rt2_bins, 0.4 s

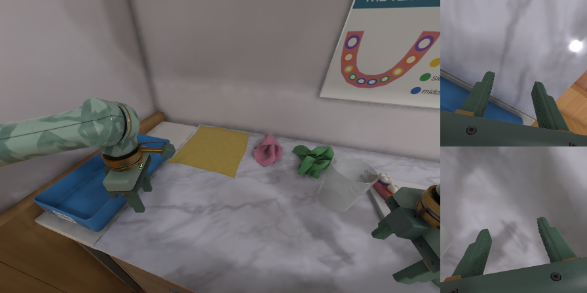R 369 -305 83, 1 0 -100, -99 16 -1, 61. L 474 207 75, 1 0 -100, -100 -9 -1, 50. Base. Head 3 36. Camera 233 4 417, 80 4 -59, 5 -100 0

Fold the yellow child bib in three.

0 130 132 128 128 128 128 114 131 128 128 128 128 127 139 128 128 128 128 128
